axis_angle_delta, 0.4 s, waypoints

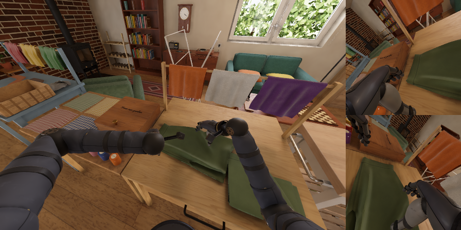R 524 -164 939, 9 4 -99, 88 47 10, 86, tips 15 -4 125, 21 97 126, 4 97 125, -13 98 121, -27 96 107. L 475 82 940, 10 2 -100, -95 -28 -10, 86, tips 15 4 124, 21 -97 125, 4 -97 125, -13 -98 121, -27 -96 107. Base. Head 0 41. Camera 134 0 1436, 75 0 -66, 0 -100 0

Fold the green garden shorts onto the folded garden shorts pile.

right position: 7.3 -2.5 -3.2; rotation: -0.06 0.10 0.99 27.0; gripper: 8.6; thumb: 0.0 0.0 0.0; index: 0.0 -0.1 0.0; middle: 0.0 0.0 0.0; ring: 0.0 0.0 0.0; little: -0.1 0.3 -0.1
left position: -0.3 -12.6 -3.3; rotation: -0.07 0.17 0.98 18.0; gripper: 8.6; thumb: 0.0 0.1 0.0; index: 0.0 0.1 0.0; middle: 0.0 0.0 0.0; ring: 0.0 0.0 0.0; little: 0.0 -0.2 -0.1
base: 0.0 0.0 0.0
